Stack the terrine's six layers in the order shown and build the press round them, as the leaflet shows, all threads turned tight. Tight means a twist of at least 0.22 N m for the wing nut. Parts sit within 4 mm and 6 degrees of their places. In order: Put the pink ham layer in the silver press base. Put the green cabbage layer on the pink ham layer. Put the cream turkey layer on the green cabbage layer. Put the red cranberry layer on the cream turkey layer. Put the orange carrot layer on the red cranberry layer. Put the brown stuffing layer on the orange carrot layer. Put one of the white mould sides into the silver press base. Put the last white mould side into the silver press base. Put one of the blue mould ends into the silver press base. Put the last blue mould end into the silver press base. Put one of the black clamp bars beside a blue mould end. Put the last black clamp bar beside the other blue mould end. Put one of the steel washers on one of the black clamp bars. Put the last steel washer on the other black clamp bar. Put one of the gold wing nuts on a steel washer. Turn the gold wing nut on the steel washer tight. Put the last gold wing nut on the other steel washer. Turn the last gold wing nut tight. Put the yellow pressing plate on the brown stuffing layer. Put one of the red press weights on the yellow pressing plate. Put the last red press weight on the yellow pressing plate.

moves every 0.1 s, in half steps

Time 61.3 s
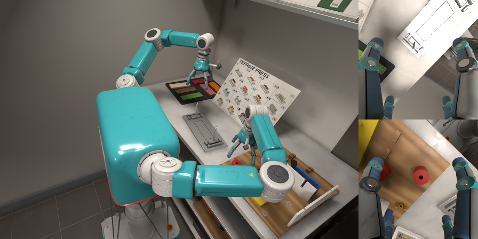C538 R580674417500600499463500593126t500427623i572500623m500572623r428500623e574629346 L534640511499600500538500407126t500573623i573500623m500427623r427500623e472598545

R497498499 L497498499
R497490499e501506502 L497490499e505510506
R497476499e502508504 L497476499e515518512
R500460500e501502506 L498460501e522514511
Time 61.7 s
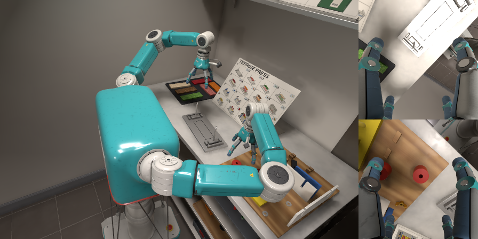C538 R580670417500600500463500593126t500427623i572500623m500572623r428500623e574630347 L534636511499600500537500407126t500573623i573500623m500427623r427500623e473600546

R500452500e499496507 L498454501e522508509
R497456499e499492507 L497456499e522504507
R497468499e498494505 L497468499e519506506
Re498508505 Le515516503
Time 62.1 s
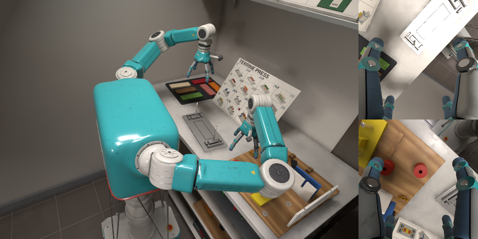C538 R580662417500600499463500593126t500427623i572500623m500572623r428500623e574628348 L534628511499600500537500407126t500573623i573500623m500427623r427500623e478601548

hold
hold
hold
hold
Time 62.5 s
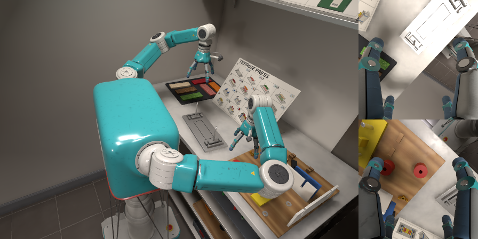C538 R580663417500600499463501593126t500427623i572500623m500572623r428500623e574630349 L534629511499600500537500407126t500573623i573500623m500427623r427500623e479603548

B500500499
B498500493
B494500480
L496496497 B490500464
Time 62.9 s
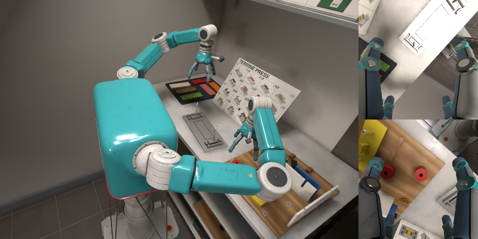C538 R579663413500600499466501594126t500427623i572500623m500572623r428500623e571629346 L536629509499600500534500406126t500573623i573500623m500427623r427500623e480603547

R495496496 B486499451
L499496498 B483498440
R499498498 L502498499 B480497429
B479495420
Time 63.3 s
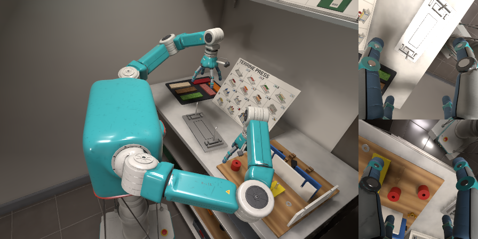C538 R569663394500600499480501598126t500427623i572500623m500572623r428500623e554630330 L541629495499600500520500402126t500573623i573500623m500427623r427500623e492603542

B479494412
R499496498 B479492407
L501498497 B480491407
B483488413
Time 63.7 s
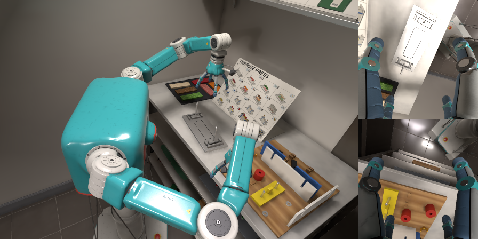C538 R554663373500600500499500600126t500427623i572500623m500572623r428500623e527629313 L546629477499600500501500400126t500573623i573500623m500427623r427500623e506603533

B488486423
B492485434
R503500501 B496483453
L499498503 B499482473
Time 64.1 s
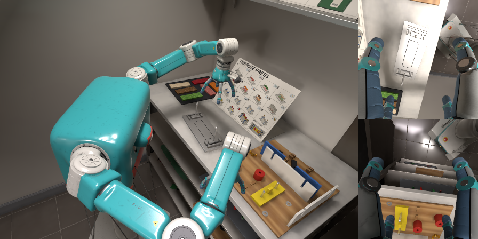C538 R545663360500600500512500599126t500427623i572500623m500572623r428500623e508629304 L551629464499600501488501401126t500573623i573500623m500427623r427500623e519603524

B501480484
R499498503 B501480484
R497496499 L496496500 B501479478
B500478469
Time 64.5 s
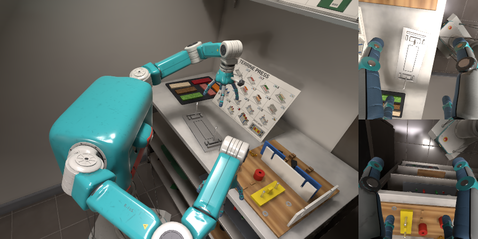C538 R543663356499600500517501599126t500427623i572500623m500572623r428500623e502629301 L553629460499600501483500401126t500573623i573500623m500427623r427500623e525603520

B500477461
B499476452
R499498498 B499475445
L499498498 B499473438
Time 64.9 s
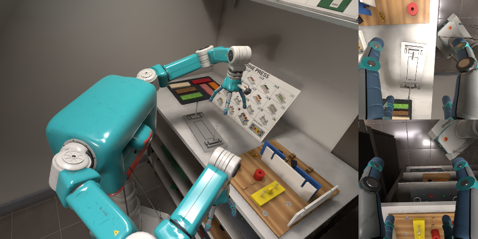C538 R532663341499600500533501594126t500427623i572500623m500572623r428500623e486629295 L559629443499600501467500406126t500573623i573500623m500427623r427500623e538603509

R499498498 B499471433
B499469433
B498466430
L500496500 B498464429
